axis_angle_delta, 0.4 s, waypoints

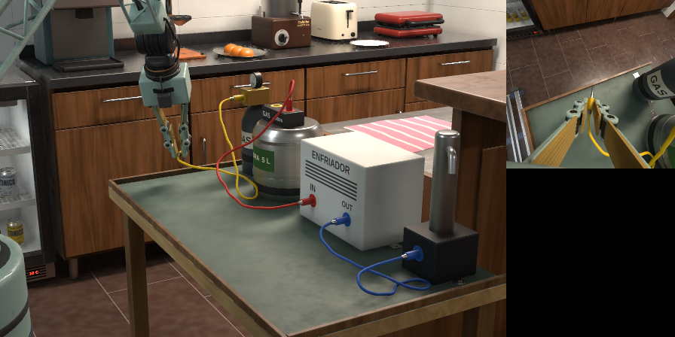R 705 815 99, 25 27 -93, 86 -50 9, 14. Camera -11 -1033 651, 43 85 -30, 89 -46 -1

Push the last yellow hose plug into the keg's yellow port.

position: 2.8 -4.1 7.1; rotation: -0.83 -0.11 0.55 27.5; gripper: 0.0
